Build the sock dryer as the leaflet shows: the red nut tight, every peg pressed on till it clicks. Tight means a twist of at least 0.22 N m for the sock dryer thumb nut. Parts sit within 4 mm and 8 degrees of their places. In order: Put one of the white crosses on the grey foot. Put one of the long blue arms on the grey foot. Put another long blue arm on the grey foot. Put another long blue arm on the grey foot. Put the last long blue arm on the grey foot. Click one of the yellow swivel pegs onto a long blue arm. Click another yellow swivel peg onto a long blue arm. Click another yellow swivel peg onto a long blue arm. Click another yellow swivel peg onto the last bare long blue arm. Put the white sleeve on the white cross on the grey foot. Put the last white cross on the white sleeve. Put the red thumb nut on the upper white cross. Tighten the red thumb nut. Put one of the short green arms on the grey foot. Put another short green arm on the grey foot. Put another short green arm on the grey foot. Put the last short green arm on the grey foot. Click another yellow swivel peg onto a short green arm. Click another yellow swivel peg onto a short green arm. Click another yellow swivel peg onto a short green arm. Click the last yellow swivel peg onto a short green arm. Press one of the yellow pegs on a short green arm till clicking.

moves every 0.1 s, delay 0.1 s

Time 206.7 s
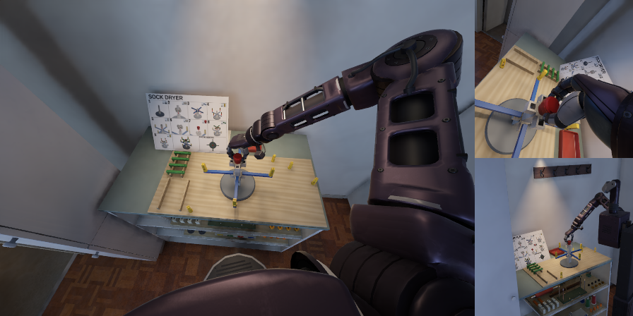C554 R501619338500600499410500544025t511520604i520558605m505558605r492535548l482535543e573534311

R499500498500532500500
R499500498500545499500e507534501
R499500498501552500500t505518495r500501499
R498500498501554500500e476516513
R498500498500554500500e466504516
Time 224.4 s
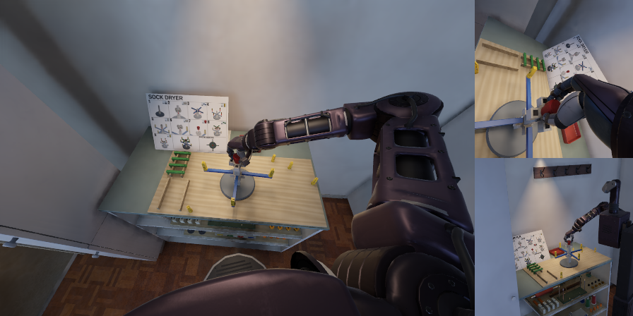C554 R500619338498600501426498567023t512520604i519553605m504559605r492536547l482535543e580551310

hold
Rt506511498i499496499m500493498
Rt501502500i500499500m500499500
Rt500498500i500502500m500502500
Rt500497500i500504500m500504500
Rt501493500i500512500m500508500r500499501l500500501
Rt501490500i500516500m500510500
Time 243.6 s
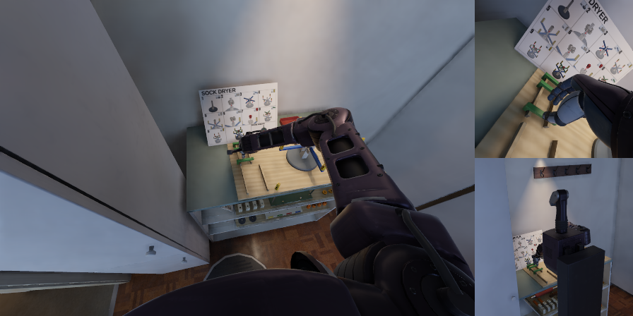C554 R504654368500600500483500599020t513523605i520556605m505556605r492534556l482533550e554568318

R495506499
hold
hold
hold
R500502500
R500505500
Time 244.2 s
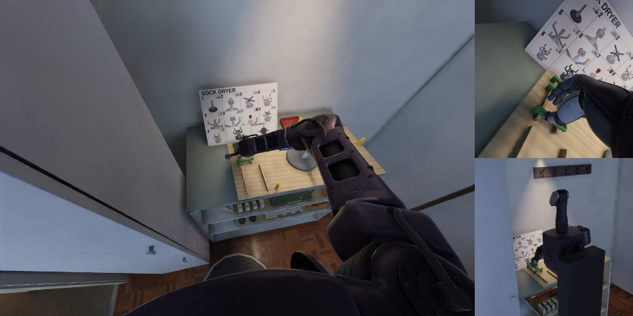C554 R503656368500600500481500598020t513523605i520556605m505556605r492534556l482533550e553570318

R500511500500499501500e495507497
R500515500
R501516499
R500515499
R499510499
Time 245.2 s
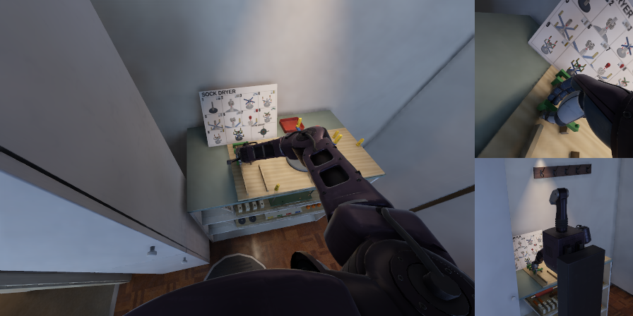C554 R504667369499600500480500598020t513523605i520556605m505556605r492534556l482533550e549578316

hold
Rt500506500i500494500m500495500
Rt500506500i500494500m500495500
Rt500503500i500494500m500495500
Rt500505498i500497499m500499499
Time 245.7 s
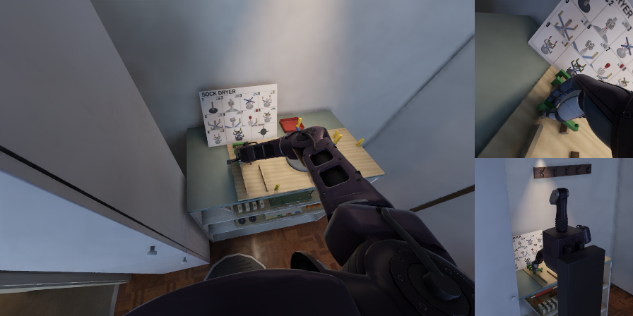C554 R504666369499600500480500598009t512528606i520549606m505550606r492534556l482533550e549578316

Rt501513495i499495497m500496497r500500498l500500499
Rt502521492i498492496m500493496l501500498
Rt503522492i498491496m500491496r500500497
Rt503520492i498490496l501500498
Rr500500498l501500498
Rr500500498
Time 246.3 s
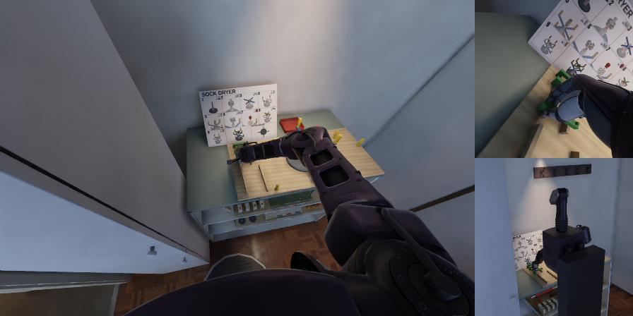C554 R504667369499600500480500598006t513530605i521549605m506550605r492534552l483533547e549578316

Rr500500498l500500498
hold
R499497499r500500498l500500498
R499493499
R499485499
R499476498m499490495r500501498l500501499
R500465499e512472506
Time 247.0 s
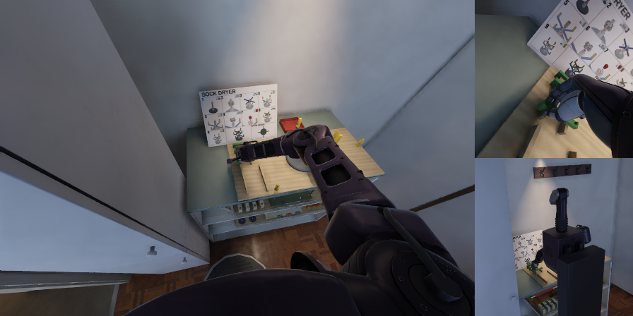C554 R504663369499600500480500598006t513530604i521549605m506550605r492533549l482533545e552574316

R501455499e515464506
R505449500499500499500
R511448500497500499500e525465499
R520450501495500499500e528467496
R529454502494500498500
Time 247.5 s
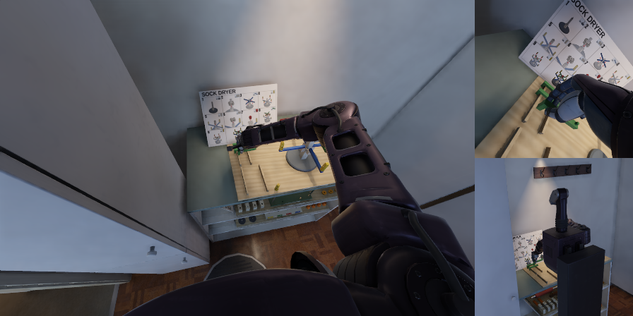C554 R508638369500600497481503598006t513530604i521549605m506550605r492534548l482534544e562558317

R538459504492501498500
R544463505491501498500
R549466506491501498500
R551468505491500497500e529489485
R552469505492500497500
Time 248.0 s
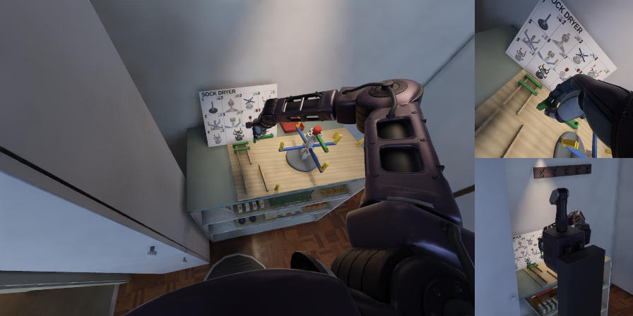C554 R530620372504599484482517597006t513530604i521549605m506550605r492534548l482534544e576546311

R553470505493500498500t504519492r500501499l500501499
R553471505494501498500
R553472505495501498500
R554474505
R555476505500500499500e516495487
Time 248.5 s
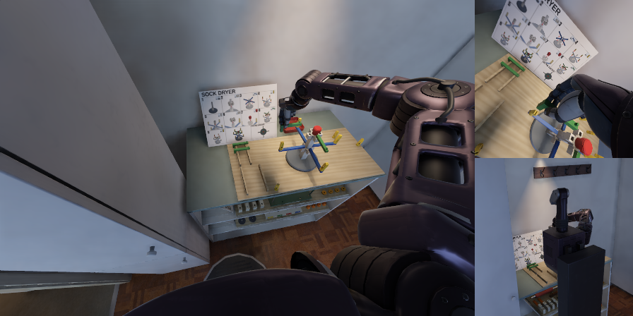C554 R557606375506597474484526595006t513530604i521549605m506550605r492535547l482535543e587543304

R556480504504500499500
R557485503508500500500
R556494502512501501500
R552503501515501502500
R542514501515500501500
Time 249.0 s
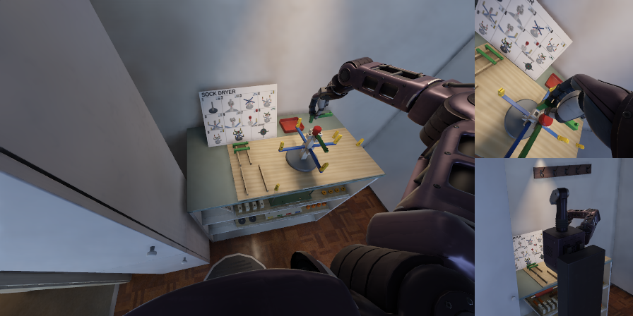C554 R583601377505599486484515598006t513530604i521549605m506550605r492535547l482535543e598545294

R533524500514500501500
R522528500511500501500
R513530500507500501500
R505524500504500500500
R500518499e498503504
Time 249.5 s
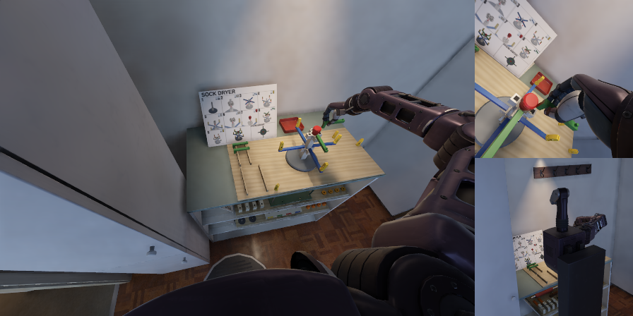C554 R596614379502600505483496599006t514530604i521549605m506549605r492535547l482535543e601553290

R499510499e498502501
Re499502501
hold
hold
hold
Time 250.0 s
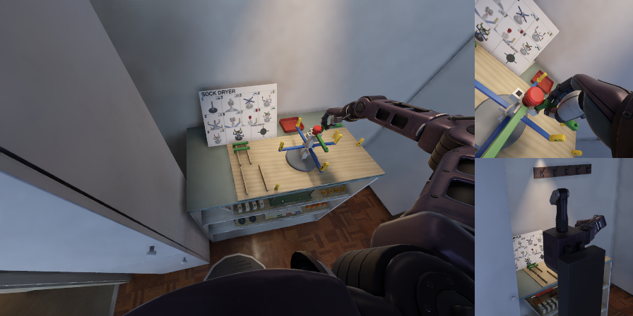C554 R596617379503600505484495599006t514530604i521549605m506549605r492535547l482535543e601553290

hold
R498499498
hold
R498498499
R498498499
hold
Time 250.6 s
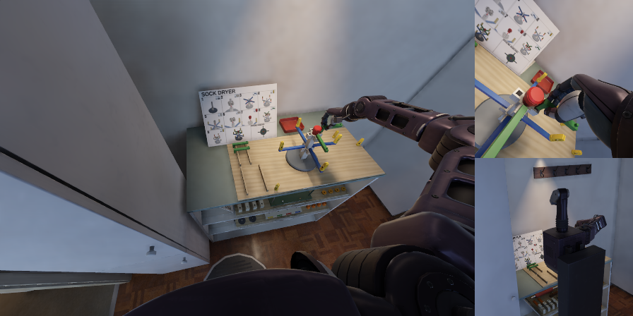C554 R596616379503600505484495599006t514530604i521549605m506549605r492535547l482535543e601553290

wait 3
R499500499
R499500500499501501500
R499501500498501501500
R499502500498501501500
R499504499
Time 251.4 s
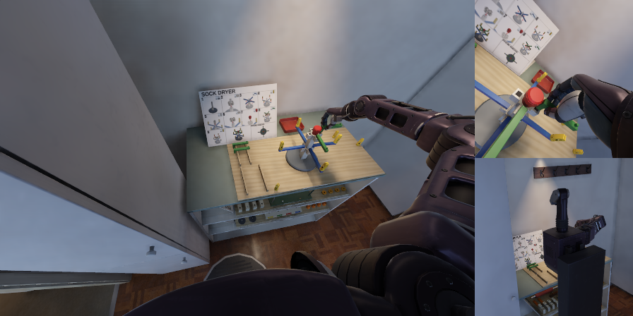C554 R596617379501600503485497599006t514530604i521549605m506549605r492535547l482535543e600553291

R499505499
R499505499499500500500
R499505499
R498505499500500500500
R498505499
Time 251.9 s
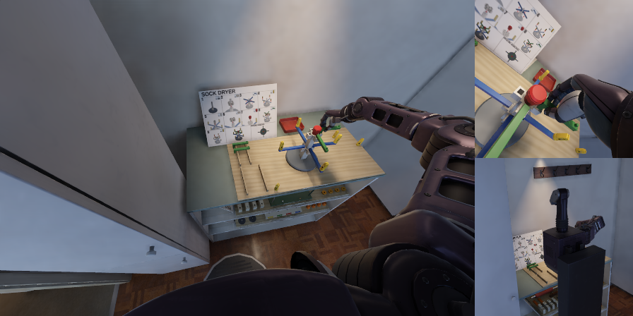C554 R596620379501600502485498599006t514530604i521549605m506549605r492535547l482535543e599555292

R498505499
R499505498
R499505498
R499504499
R498503499
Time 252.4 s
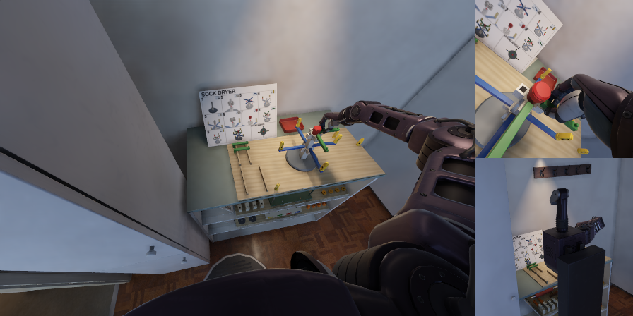C554 R596623379501600503485498599006t514530604i521549605m506549605r492535547l482535543e599556293

hold
hold
Rt502519493r499501500
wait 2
Rt501510497i499495498m499495498
Rt501500500i500500501m500499500r501500500
Rt500498500i500502500m500502500
Rt500496500i500504500m500504500
Rt500494499i500506499m500506499r500499501l500500501
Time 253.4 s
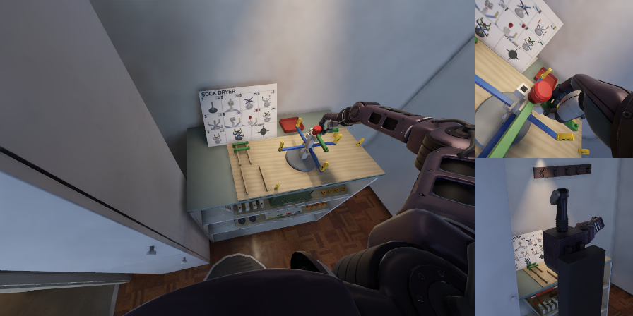C554 R596623379501600503485498599011t514527605i521551606m506551605r492536547l482535543e599556293

Rm500505500l501498502
Rt499497500i499503500r500499505l500499504
Rl500499503
hold
Rr499500502l500500501
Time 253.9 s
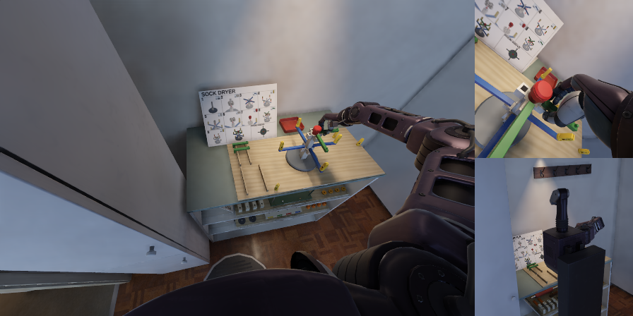C554 R596624379501600503485498599021t513522605i520556605m506556605r492534552l482533547e599556293

R499496499l500500501
R499492499r500500502l500500501
R497485498r500500502l500500501
R495477498l500500501
R488471498500501500500l500500501e505485495
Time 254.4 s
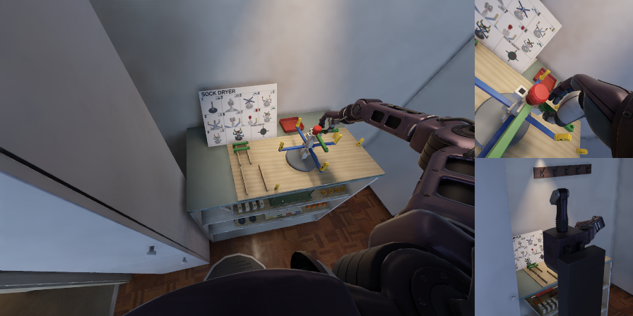C554 R595617379501600503485498599021t513522605i520556605m506556605r492534555l482533548e600554292

R479469497l501500501e502482495
R466473497500502500500r500499501l501500501
R456482496499503500500
R448491497499503500500l500500501
R442500497500504501500
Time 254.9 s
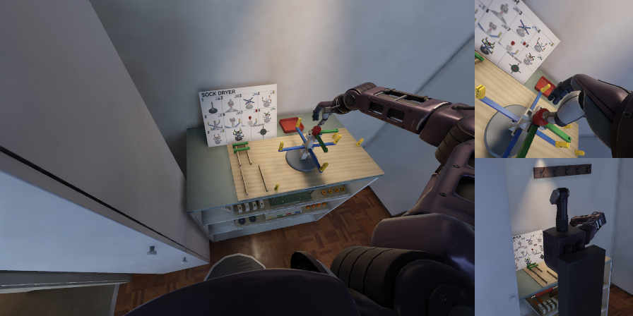C554 R576608378501600502489498599021t513522605i520556605m506556605r492533556l482533550e600547292

R441507496500504501500
R442510496500504501500e483497518
R450511496499503500500
R459510497
R471509497500502500500
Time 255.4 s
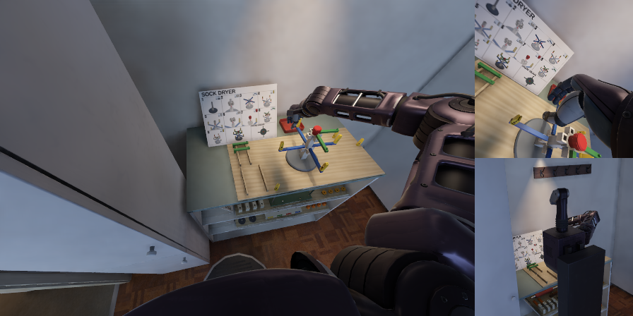C554 R552613377501600501494499600021t513522605i520556605m506556605r492533556l482533550e592546301

R482507498
R491505498
R497502498
hold
hold
